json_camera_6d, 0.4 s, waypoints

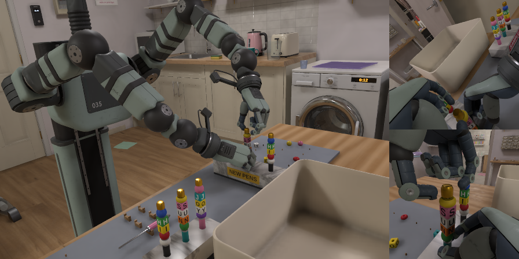R 143 82 793, 51 40 76, 79 13 -60, 2, tips 13 28 105, 14 48 105, 6 37 57, -8 35 50. L 136 10 767, -17 96 22, -43 -27 86, 17, tips 14 -18 90, 14 -60 91, 5 -36 62, -8 -33 55. Base. Camera 410, -8 -94 -32
{"right": {"position": [0.143, 0.082, 0.793], "rotation": [0.342, -0.905, 0.253, 0.791, 0.132, -0.598], "gripper": 0.002, "thumb": [0.013, 0.028, 0.105], "index": [0.014, 0.048, 0.105], "middle": [0.006, 0.037, 0.057], "ring": [-0.008, 0.035, 0.050]}, "left": {"position": [0.136, 0.010, 0.767], "rotation": [-0.886, -0.050, -0.461, -0.432, -0.271, 0.860], "gripper": 0.017, "thumb": [0.014, -0.018, 0.090], "index": [0.014, -0.060, 0.091], "middle": [0.005, -0.036, 0.062], "ring": [-0.008, -0.033, 0.055]}, "base": [0.000, 0.000, 0.000]}

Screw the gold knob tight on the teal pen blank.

{"right": {"position": [0.143, 0.083, 0.793], "rotation": [0.341, -0.906, 0.252, 0.790, 0.131, -0.598], "gripper": 0.000, "thumb": [0.012, 0.033, 0.104], "index": [0.015, 0.042, 0.104], "middle": [0.006, 0.037, 0.057], "ring": [-0.008, 0.035, 0.050]}, "left": {"position": [0.138, 0.009, 0.769], "rotation": [-0.253, 0.083, -0.964, -0.967, -0.012, 0.253], "gripper": 0.017, "thumb": [0.013, -0.018, 0.090], "index": [0.013, -0.059, 0.092], "middle": [0.005, -0.036, 0.062], "ring": [-0.008, -0.033, 0.055]}, "base": [0.000, 0.000, 0.000]}
